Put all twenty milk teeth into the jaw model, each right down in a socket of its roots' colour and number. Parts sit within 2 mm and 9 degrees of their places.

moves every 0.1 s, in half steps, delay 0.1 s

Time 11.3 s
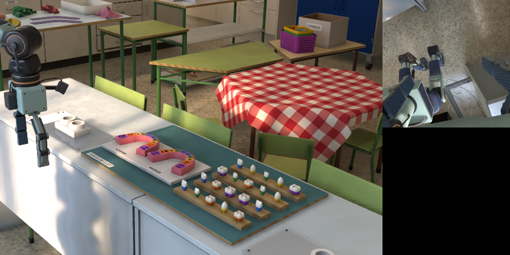C522 R407646568500600501554501416138e323563589

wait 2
Re496502486
hold
Re496504482
hold
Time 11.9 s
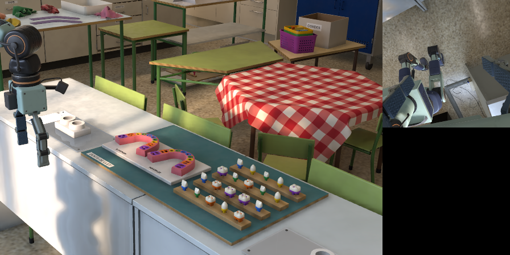C522 R407646568500600501554501416138e322564587

hold
hold
hold
B501498500
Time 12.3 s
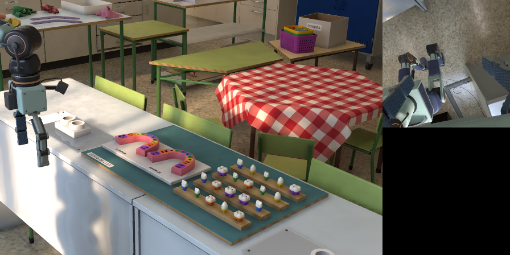C522 R407646568500600501554501416138e322564585

B505495502
B509491503
B513487504
B516482505
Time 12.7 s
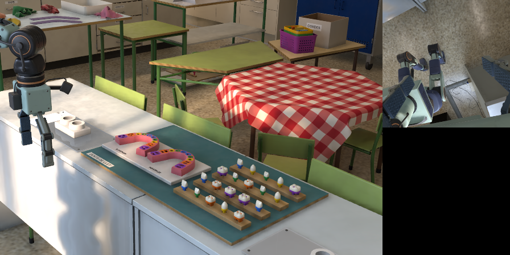C522 R409646568500600501554501416138e325564585

B520478507
B523475508
B526473508
B529470509
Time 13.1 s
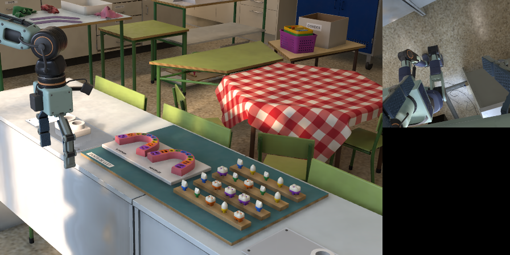C522 R424646566500600501556501417138e337564582

B531468510
B533465511
B534464511
B535463511
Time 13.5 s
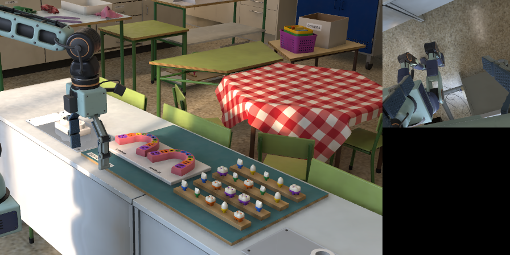C522 R444646565500600501559501419138e356564578

B535463512
B536462512
B535463512
B534464511
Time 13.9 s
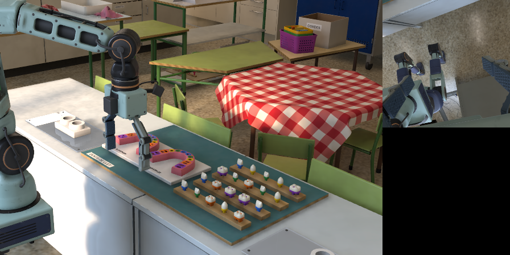C522 R464646564500600501561501421138e378564574

B533465510
B532467510
B529469510
B526472509
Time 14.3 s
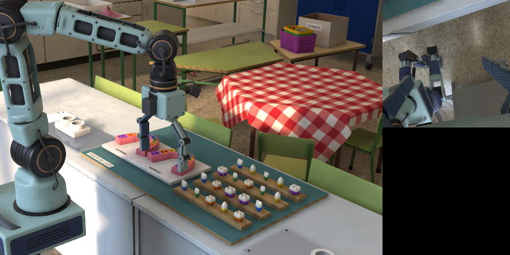C522 R488646564500600501564501423138e400564571

B524475508
B521478507
B517481506
B513485504
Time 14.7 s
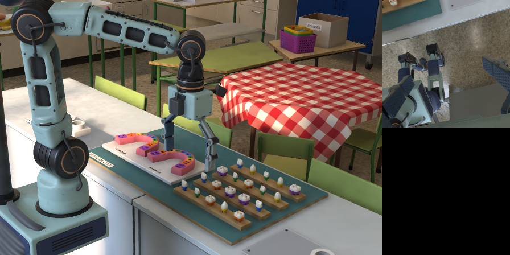C522 R503646565500600501566501425138e415564569

B510490503
B506494502
hold
hold
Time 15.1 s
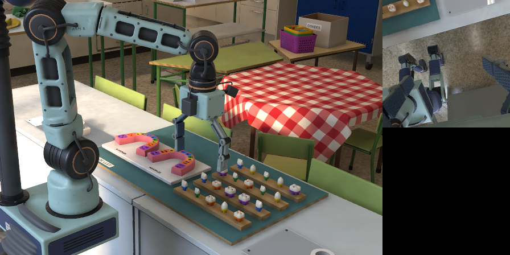C522 R509646565500600501566501425138e422564569

hold
hold
hold
R500496500
R500482500e500482500
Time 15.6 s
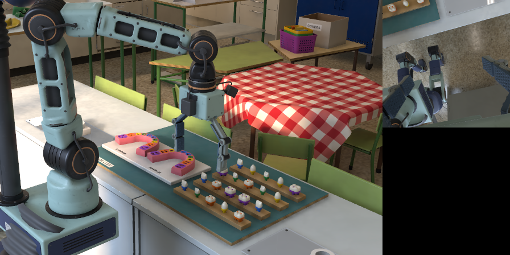C522 R508646565500600501566501425138e422564569

R500466500e500464500
R500454500e500456500
R500448500e500458500
R500452500e500458500
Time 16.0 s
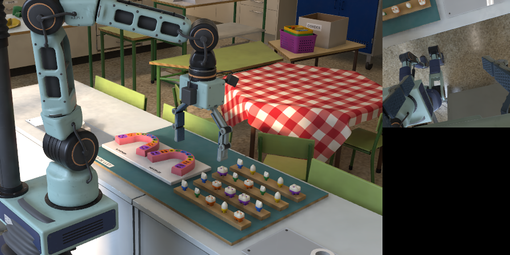C522 R509637565500600501566501425138e422558568

R500460500e500458500
R500460500e500458500
R500458500e500458500
R500462500e502458501
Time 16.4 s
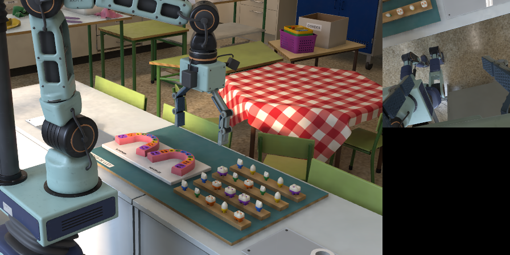C522 R509629565500600501566501425138e422549568

R500474500e503460502
hold
hold
hold
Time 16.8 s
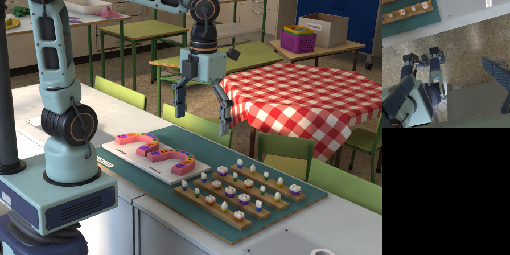C522 R509623565500600501566501425138e422541569

hold
hold
R501508516500498500460
R501518531500494500460
R501532551500482500460
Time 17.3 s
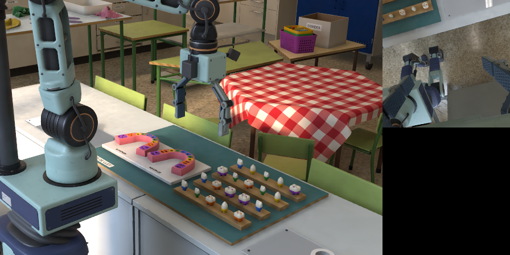C522 R509624565500600501566501425138e422541569

R499540563500470500460
R500544568500464500460
R501544567500462500460
R501544567500462500460
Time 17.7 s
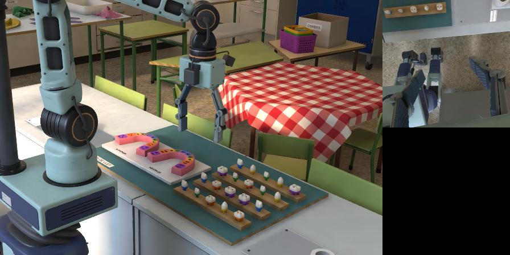C522 R509632578500600500580501440091e425541571

R502544570501462498460
R501544567501462498464
R500544566502462501500
R503544565500462500500
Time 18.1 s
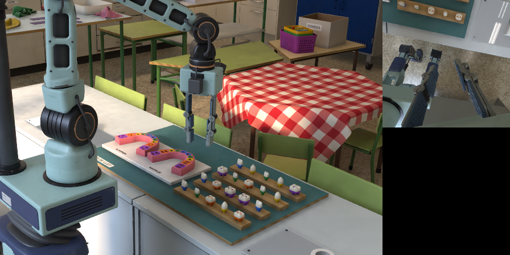C522 R509642593500600500594500465033e430540576

R501548567501462498500
R500548566503462500500
R501546564501462498500
R502548562501462498500
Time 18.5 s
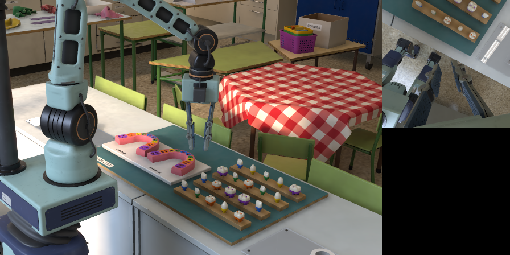C522 R509652608499600500600501494026e436540587

R499550563500462500500
R501552561500462500500
R503552561501462498500
R503552558503462500500
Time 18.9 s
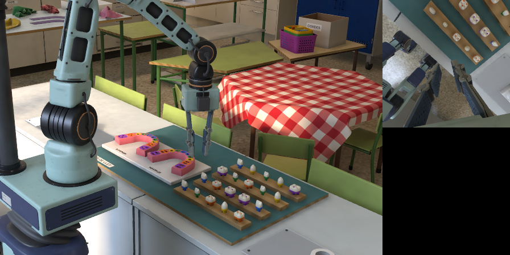C522 R510663622499600499597501523026e442543600

R501554557502462501500
R500558556500462500500e527524559
R501562551501462498500e527526556
R500562543501468498500
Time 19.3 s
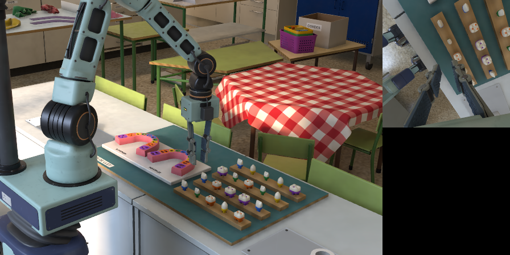C522 R510675634499600499587501549026e449547613

R501558531501476498500
R501544518503486500500
R499528507503494500500
R500512500
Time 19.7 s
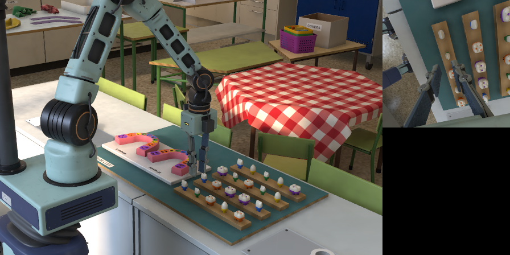C522 R510688642500600500576501565026e455553622

R500504500500500500500
hold
hold
R499502507
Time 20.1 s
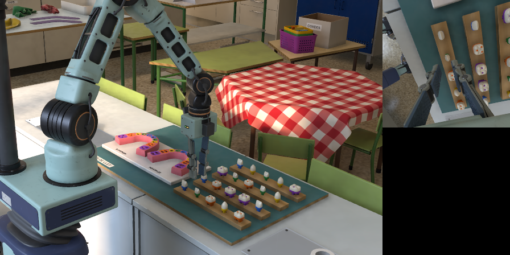C522 R510690642500600500576500566026e456554623

R500506510
R501524508
R500542503
R500552500
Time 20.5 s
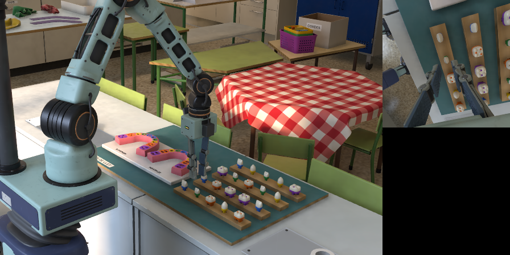C522 R510692643500600500576500565026e457555624

R498552499
R500542497
R500528497
R500514500
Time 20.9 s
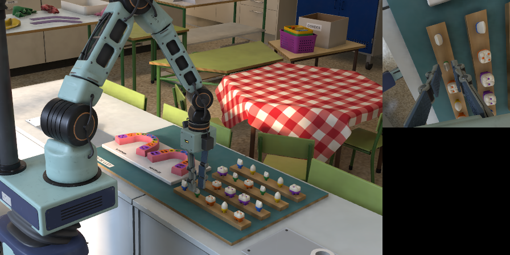C522 R511703643500600500576501565026e463560628

R499508502500500500482
R500504500
R500504500
hold
